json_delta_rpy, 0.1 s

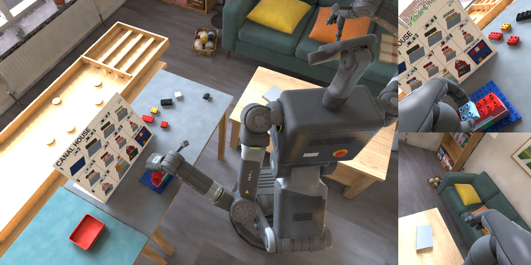R 452 -183 422, 0 0 -100, 100 0 0, 96, tips 15 -12 123, 21 106 124, 4 106 125, -13 107 122, -28 104 102. L 2 601 114, 0 0 -100, -59 -81 0, 26, tips 15 -27 124, 24 -67 125, 7 -67 125, -10 -42 56, -22 -41 51. Base. Camera -509 416 1207, 53 1 -85, -5 -100 -4

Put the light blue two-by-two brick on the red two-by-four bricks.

{"left": {"grip": 0.11}}
